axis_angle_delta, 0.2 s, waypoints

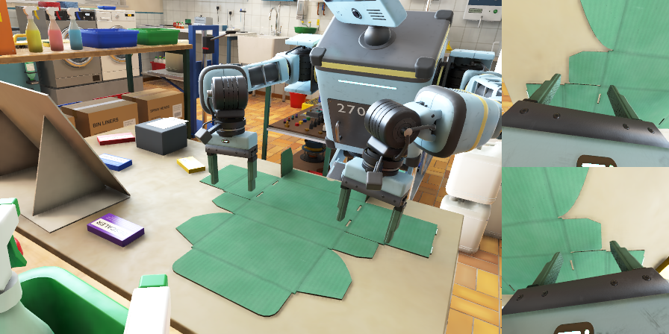R 646 -154 46, -1 7 -100, 11 -99 -7, 88. L 644 157 44, -1 -6 -100, -11 -99 6, 88. Base. Camera 1285 276 415, -79 -47 -39, -53 85 5

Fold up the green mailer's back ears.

right position: 1.0 -0.1 -3.8; rotation: -0.16 -0.92 0.36 0.7
left position: 1.1 0.2 -3.6; rotation: 0.29 -0.89 -0.34 0.7
base: 0.0 0.0 0.0
